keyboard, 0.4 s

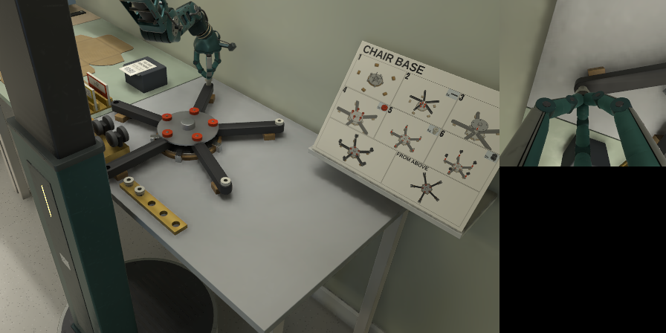R -120 772 1515, 1 100 0, -76 1 -65, 0, tips 0 -7 151, 8 5 151, -8 4 151. Base. Camera 1640, 2 61 79, 100 -4 0

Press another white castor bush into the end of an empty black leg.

> a1 f19 s2 k1 j1 x1 thumb 0 2 -2 index -5 -3 -2 middle 4 -2 -2
